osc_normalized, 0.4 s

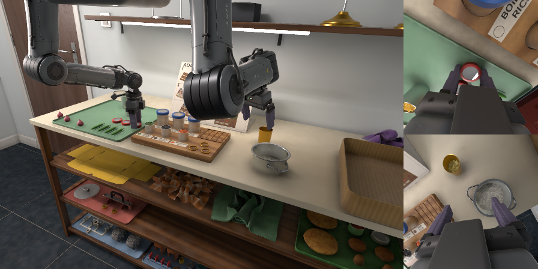R 315 -337 958, 32 -13 -94, -39 -92 0, 94. L 328 232 818, 0 0 -100, -95 -32 0, 47. Base. Camera -516 -498 1289, 82 38 -43, 43 -90 3

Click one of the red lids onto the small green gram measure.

[0.000, 0.000, 0.000, 0.000, 0.000, 0.000, -1.00, -0.012, -0.018, 0.125, 0.000, 0.001, -0.007, 0.21, 0.000, 0.000, 0.000]
